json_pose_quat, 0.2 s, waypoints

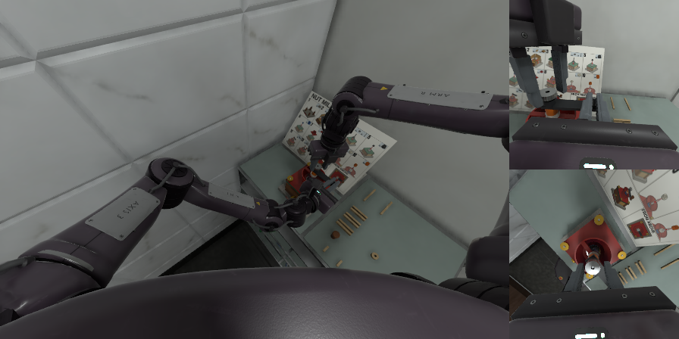R 498 -255 218, 0 0 -100, 7 -100 0, 37. L 435 -298 207, 56 -81 -17, -82 -57 0, 7. Base. Camera 129 -6 740, 57 -2 -82, -4 -100 0
{"right": {"position": [0.498, -0.255, 0.218], "rotation": [0.000, -0.999, -0.036, -0.001], "gripper": 0.037}, "left": {"position": [0.435, -0.298, 0.207], "rotation": [0.299, 0.679, -0.353, 0.570], "gripper": 0.007}, "base": [0.000, 0.000, 0.000]}

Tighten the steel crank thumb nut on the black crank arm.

{"right": {"position": [0.499, -0.256, 0.219], "rotation": [0.001, -0.959, -0.282, -0.001]}, "left": {"rotation": [0.300, 0.679, -0.353, 0.570], "gripper": 0.000}}
